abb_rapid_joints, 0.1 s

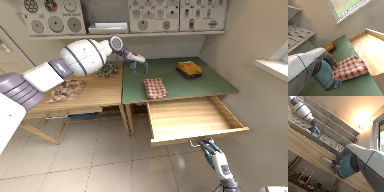R joints 1 76 -50 120 83 86 -39, 380 -396 698, 90 -1 -44, 44 -2 90, 0, tips 23 55 152, 37 64 155, 7 61 151. L joints 111 26 -77 78 103 -57 -35, 836 -81 935, 3 -15 -99, -18 97 -15, 42, tips 21 -27 153, 30 -89 155, 6 -90 155. Torso joints 372. Base. Head -9 46. Camera 235 -13 1323, 69 -10 -72, -15 -99 0
T_ROB_R: MoveAbsJ [1.4,76.3,-49.7,119.9,82.9,86.2,-39.4], vmax, fine, tool0;
T_ROB_R: g_MoveTo 0.0;
T_ROB_R: Set_thumb [23.4,55.2,151.5];
T_ROB_R: Set_index [37.4,63.9,154.7];
T_ROB_R: Set_middle [6.7,61.0,151.4];
T_ROB_L: MoveAbsJ [111.1,25.6,-77.1,78.0,103.2,-56.7,-35.3], vmax, fine, tool0;
T_ROB_L: g_MoveTo 42.5;
T_ROB_L: Set_thumb [21.5,-26.6,153.0];
T_ROB_L: Set_index [30.2,-89.4,154.8];
T_ROB_L: Set_middle [5.9,-89.5,154.8];
Set_torso [371.5];
Set_base [0.0,0.0,0.0];
Set_head [-8.6,45.8];

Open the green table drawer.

T_ROB_R: MoveAbsJ [1.2,76.4,-49.8,120.2,82.6,86.2,-40.0], vmax, fine, tool0;
T_ROB_R: Set_thumb [24.4,66.2,146.5];
T_ROB_R: Set_index [31.4,53.9,150.7];
T_ROB_R: Set_middle [5.7,60.0,151.4];
T_ROB_L: MoveAbsJ [111.0,25.7,-77.1,78.1,103.2,-56.7,-35.3], vmax, fine, tool0;
T_ROB_L: g_MoveTo 42.6;
T_ROB_L: Set_thumb [21.6,-26.3,153.0];
T_ROB_L: Set_index [30.1,-89.1,154.8];
T_ROB_L: Set_middle [5.9,-89.2,154.8];
Set_base [-0.1,-0.1,0.0];
Set_head [-8.7,45.8];
